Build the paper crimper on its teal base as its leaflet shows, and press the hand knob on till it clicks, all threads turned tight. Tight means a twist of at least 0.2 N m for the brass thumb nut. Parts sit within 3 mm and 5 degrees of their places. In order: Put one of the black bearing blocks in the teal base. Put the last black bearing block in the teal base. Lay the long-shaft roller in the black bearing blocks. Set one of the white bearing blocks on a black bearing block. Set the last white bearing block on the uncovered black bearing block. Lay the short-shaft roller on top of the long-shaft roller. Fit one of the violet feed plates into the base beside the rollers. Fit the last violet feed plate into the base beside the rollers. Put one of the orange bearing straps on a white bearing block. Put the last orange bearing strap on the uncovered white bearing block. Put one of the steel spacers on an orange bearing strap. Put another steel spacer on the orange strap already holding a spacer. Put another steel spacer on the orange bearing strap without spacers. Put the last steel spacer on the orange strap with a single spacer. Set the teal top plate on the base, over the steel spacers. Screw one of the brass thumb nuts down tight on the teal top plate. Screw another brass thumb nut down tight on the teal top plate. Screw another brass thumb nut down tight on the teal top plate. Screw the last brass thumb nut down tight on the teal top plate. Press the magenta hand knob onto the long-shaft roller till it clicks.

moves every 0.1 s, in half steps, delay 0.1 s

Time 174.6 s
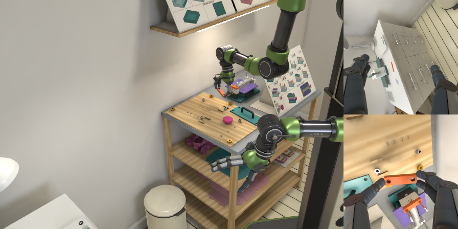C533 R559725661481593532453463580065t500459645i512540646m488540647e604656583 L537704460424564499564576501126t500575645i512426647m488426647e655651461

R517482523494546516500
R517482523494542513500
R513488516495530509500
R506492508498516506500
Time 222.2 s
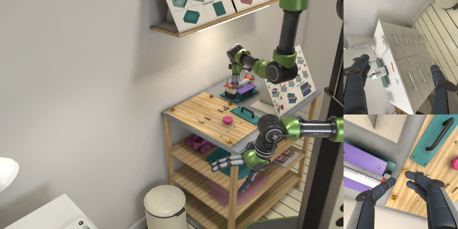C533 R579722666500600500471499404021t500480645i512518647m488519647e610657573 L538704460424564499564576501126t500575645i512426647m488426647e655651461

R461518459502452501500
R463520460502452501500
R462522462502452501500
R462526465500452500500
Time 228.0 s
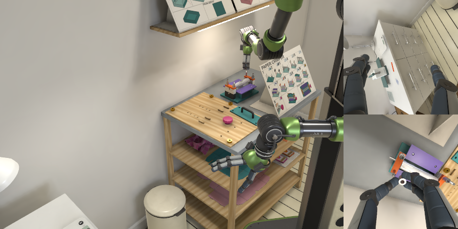C533 R604713714498600496466495406006t500488645i512510646m488512646e607646615 L538704460424564499564576501126t500575645i512426647m488426647e655651461

R505506510
hold
R500498500500500500500
hold
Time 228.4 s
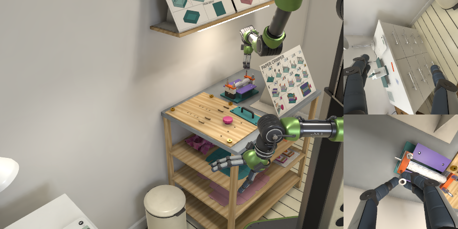C533 R605714718498600497462496407006t500488645i512510646m488512646e607645618 L538704460424564499564576501126t500575645i512426647m488426647e655651461

R501498498
R500500497
R500504497502498501500
R500508497
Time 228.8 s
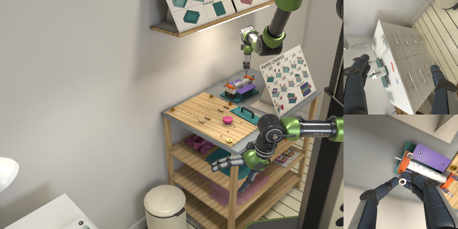C533 R605714718498600496463496407006t500488645i512510646m488512646e607644618 L538704460424564499564576501126t500575645i512426647m488426647e655651461

R500510497
R501508498
R501508498
R501508498
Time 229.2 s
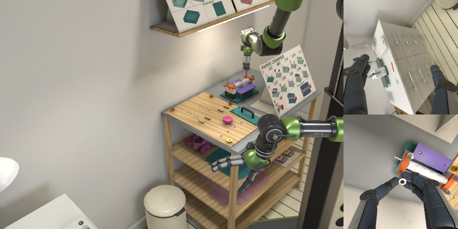C533 R605716718498600497463496407006t500488645i512510646m488512646e607644618 L538704460424564499564576501126t500575645i512426647m488426647e655651461

R501508498
R501506498
hold
hold
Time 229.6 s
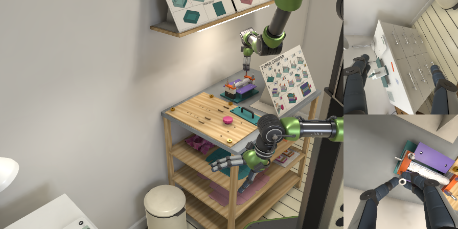C533 R605717718498600497463496407006t500488645i512510646m488512646e607644619 L538704460424564499564576501126t500575645i512426647m488426647e655651461

hold
R500514497
R500528497t500504499m500494498
R500538497
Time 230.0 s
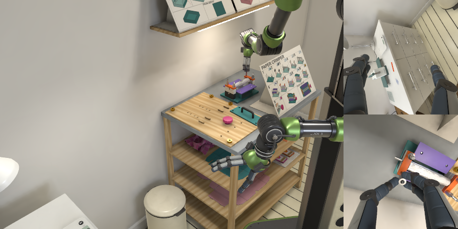C533 R605719718498600497463496407006t500488645i512510646m488512646e607644619 L538704460424564499564576501126t500575645i512426647m488426647e655651461

R501536498501500498500
R501530498
R501522498t500503499i500499500m500496499
R500512497500500500500
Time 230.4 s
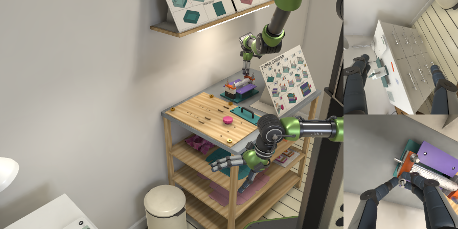C533 R605725718499600497463497407006t500488645i512510646m488512646e606643621 L538704460424564499564576501126t500575645i512426647m488426647e655651461

hold
Rm500496498
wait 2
R501500498t500502500m500498500
R501502498t500499500i500500501m500500501
R501500498t500498500i500502500m500501500
R501496498t500497500i500503500m500503500
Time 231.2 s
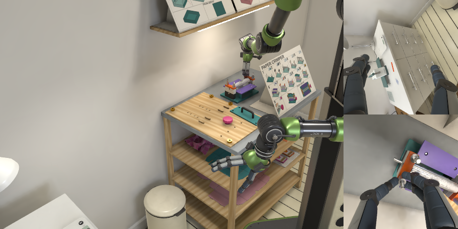C533 R605726718499600497463497407007t500488645i512510646m488512646e606642621 L538704460424564499564576501126t500575645i512426647m488426647e655651461

R501478498t500496500i500505500m500504500
R500456494t500492500i500510500m500509500
R494436476496504499500i500509500
R487428454490508499500t500495500
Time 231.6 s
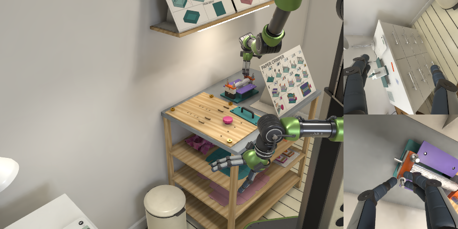C533 R605724718499600497463497407016t500483645i512515647m488517647e606643620 L538704460424564499564576501126t500575645i512426647m488426647e655651461

R474442423484514500500
R463464399484518500500t500499500
R456484383486520498500t500499500
R451494376489520498500
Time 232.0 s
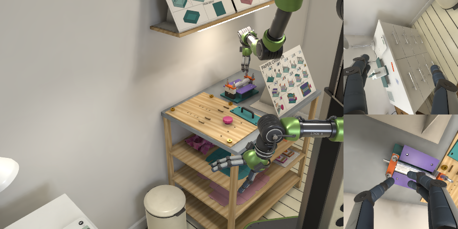C533 R601714707499600491457491410027t500478645i512522647m488522647e606648611 L538704460424564499564576501126t500575645i512426647m488426647e655651461

R451500373491520498500
R448504373494520500500
R451508373497520500500
R451510373502520501500
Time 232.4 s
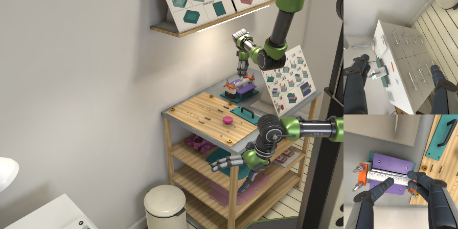C533 R592714687498599486447487416028t500477645i512522647m488522647e605654595 L538704460424565499565576501126t500575645i512426647m488426647e655651461

R458514371503520503500
R463516371505520507500
R477524370504522511500
R493530370503522518500
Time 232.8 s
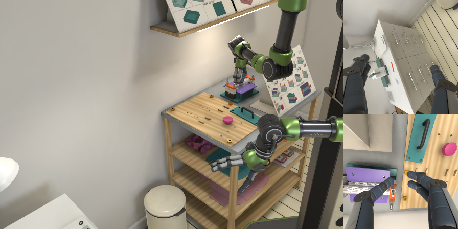C533 R584716665495599489438488422028t500477645i512522647m488522647e608657578 L537704460424565499565576501126t500575645i512426647m488426647e655651461

R519540377499522526500
R541548388497522531500
R557558406493520533500
R560560427491516532500
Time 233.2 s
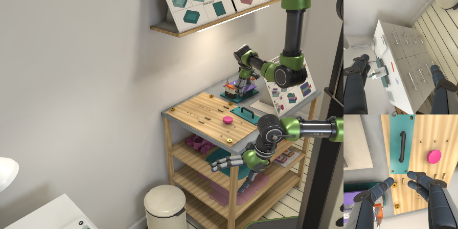C533 R585722645482598491431480431028t500477645i512522647m488522647e616657558 L537704460424564499564576501126t500575645i512426647m488426647e655651461

R545558451492510525500
R527548468494506516500
R512532484
R505516491500502503500
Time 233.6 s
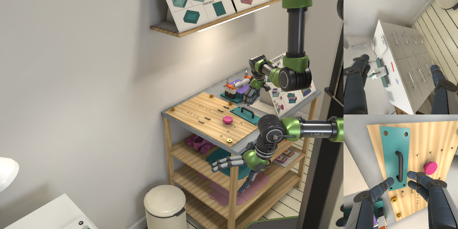C533 R593731635467594488430467437028t500477645i512522647m488522647e615655548 L538704459424564499564576501126t500575645i512426647m488426647e655651461

hold
hold
hold
R500502500494500498500
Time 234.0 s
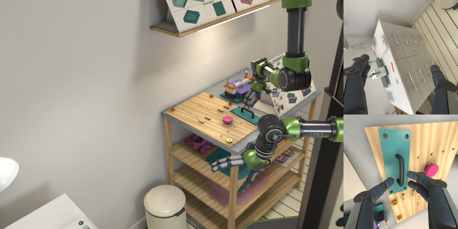C533 R594734634464593489430465438028t500477645i512522647m488522647e615654547 L538704460424564499564576501126t500575645i512426647m488426647e655651461

R497506500489502498500
R494510500483504496500
R493512499478506495500
R493516499481506494500
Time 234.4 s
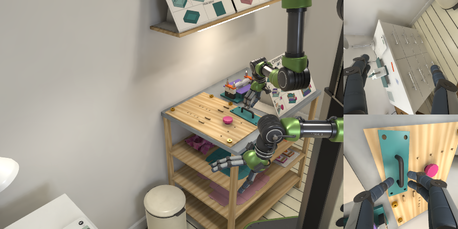C533 R593734634465593485429464440028t500477645i512522647m488522647e615655550 L538704459424564499564576501126t500575645i512426647m488426647e655651461

R491520495485504495500
R491524492491502498500
R491526492
R495520493
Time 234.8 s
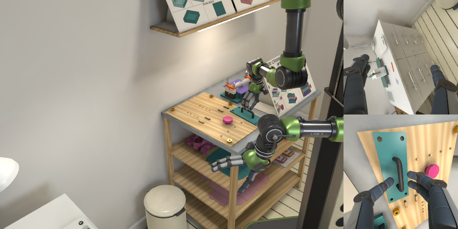C533 R592738633467592476426460446028t500477645i512522647m488522647e614656555 L538704460424564499564576501126t500575645i512426647m488426647e655651461

hold
hold
hold
hold
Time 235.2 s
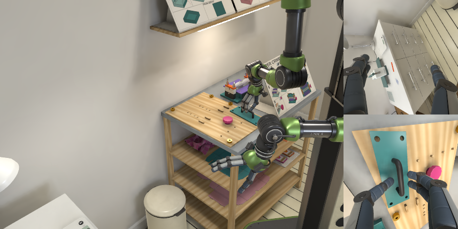C533 R591740632467591476426459446028t500477645i512522647m488522647e614656556 L538704460424564499564576501126t500575645i512426647m488426647e655651461

hold
hold
R500500503
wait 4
Rt500505500i500495500m500495500
hold
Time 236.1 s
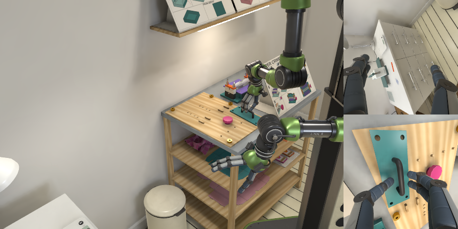C533 R591740632467591476426459446028t500477645i512522647m488522647e614656556 L538704460424564499564576501126t500575645i512426647m488426647e655651461

Rt500505500i500495500m500495500
Rt500505500i500495500m500495500
Rt500505500i500495500m500495500
Rt500505500i500495500m500495500
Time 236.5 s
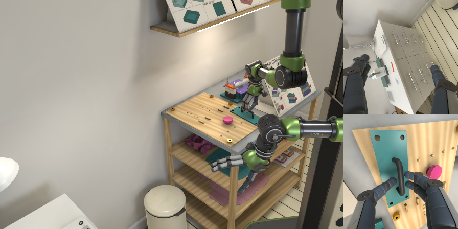C533 R591740632467591476426459446015t500483645i512516647m488516647e614656556 L538704460424564499564576501126t500575645i512426647m488426647e655651461

Rt500505500i500495500m500495500
Rt500505500i500494500m500495500
Rt500502499i500498499m500498499
R501500498t500505497i500495497m500495497
Rt500509495i500492496m500492496
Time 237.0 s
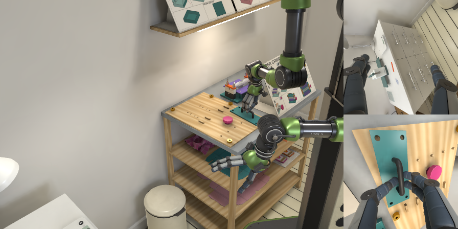C533 R591740632467591476426459446008t500487646i512512648m488513647e614656556 L538704460424564499564576501126t500575645i512426647m488426647e655651461

Rt500510495
R500488500500502500500
R499470502i500492497
R492444506500510503500
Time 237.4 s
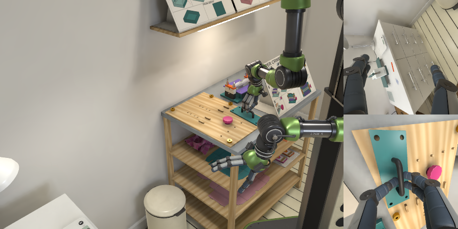C533 R591740632467591476426459446007t500488645i512512646m488512646e614656556 L538704460424564499564576501126t500575645i512426647m488426647e655651461

R478422516500520503500
R467406527500532506500
R457402537500540506500
R457408544500546506500
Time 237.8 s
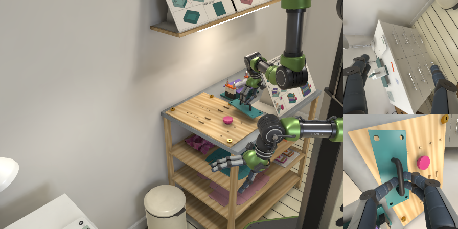C533 R587727635463591481420458456007t500488645i512512646m488512646e615656555 L538704460424564499564576501126t500575645i512426647m488426647e655651461

R457416550500548506500
R462428554502548507500
R469436558505548507500
R479448561506548505500
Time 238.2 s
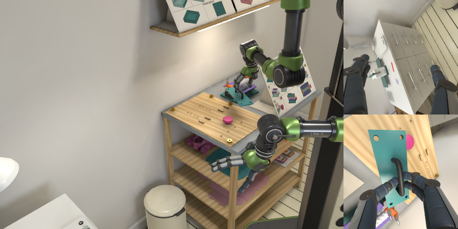C533 R579714644456590493413456479007t500488645i512512646m488512646e614657561 L538704460424564499564576501126t500575645i512426647m488426647e655651461

R489458565508548507500
R501470569509548505500
R510478574507546504500
R517484578507546504500
